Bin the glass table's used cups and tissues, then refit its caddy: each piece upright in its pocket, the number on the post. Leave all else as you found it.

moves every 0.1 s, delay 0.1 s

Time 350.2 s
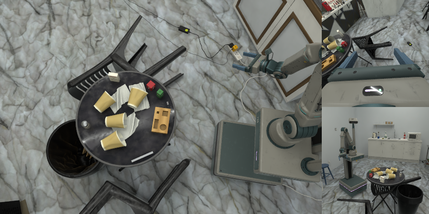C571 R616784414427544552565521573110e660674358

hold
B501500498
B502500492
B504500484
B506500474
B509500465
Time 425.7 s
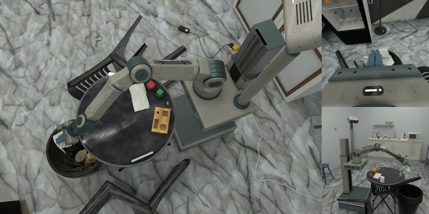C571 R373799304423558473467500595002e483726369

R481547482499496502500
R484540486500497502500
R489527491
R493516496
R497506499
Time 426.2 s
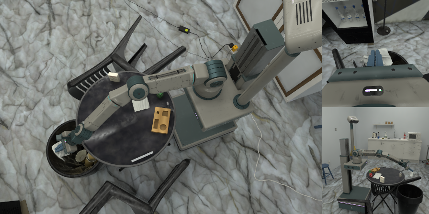C571 R365818296423556469462500593002e479751358

hold
R500500500500499500500
hold
hold
hold
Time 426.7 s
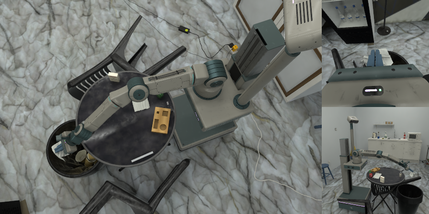C571 R365819296423555468462500592002e479754357

hold
hold
hold
hold
hold
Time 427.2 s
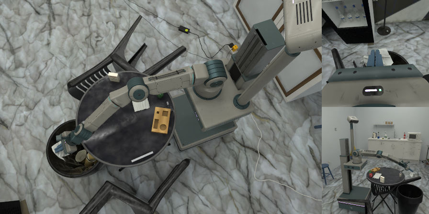C571 R365819296423556468462500592002e479754357

hold
R500500500500500500540
R500500500500500500540
R500500500500500500529
hold
hold
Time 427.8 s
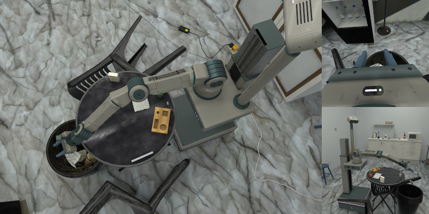C571 R365819296423556468462500592051e479754357

hold
hold
hold
hold
hold
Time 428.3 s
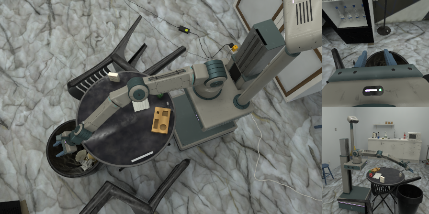C571 R365819296423556468462500592051e479754357

hold
hold
hold
hold
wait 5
R505490502500501500485
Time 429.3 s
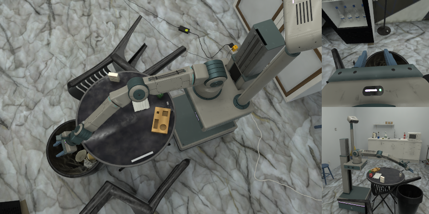C571 R365819296423556468462500592051e479754357

R510479505500503499500
R518465513499508499500
R526464521499513498500e507442518
R536474529499516497500e509445523
R543490535500517497500e509456525
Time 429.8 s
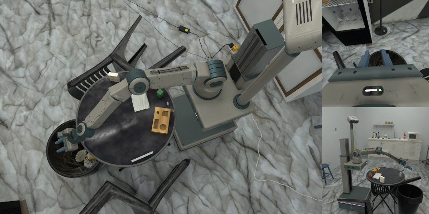C571 R371808301421556476471501596036e481736362

R547503538500516497500
R547507537500516497500
R548509537500516497500
R548510537500516497500
R548510538500515497500
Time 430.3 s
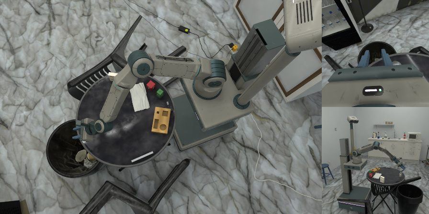C571 R394807319420560497499503600036e485718373

R548510538500515496500
R548511538500516496500
R549510538499516497500
R549510538500516497500
R549510538500516496500
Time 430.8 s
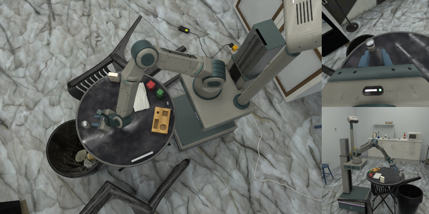C571 R417812338425563517525504597036e490709378

R549510537500516496500e505492510
R550510538500516497500
R550510538500516497500
R549510537500516497500
R549510537500516496500
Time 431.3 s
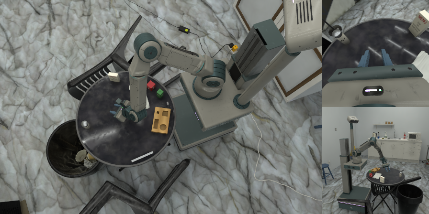C571 R442816357434567535550503587036e493704383

R550510537500516496500e502498511
R550510537500516497500e501500513
R548512535500515497500e498504512
R538517528500512497500
R526522519500509498500
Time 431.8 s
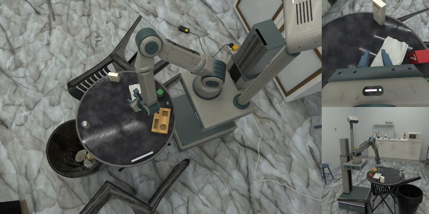C571 R467821375449570550571501570036e494703388

R513521509e487522505
R504514503e490518507
Re495510506
R500502500
hold
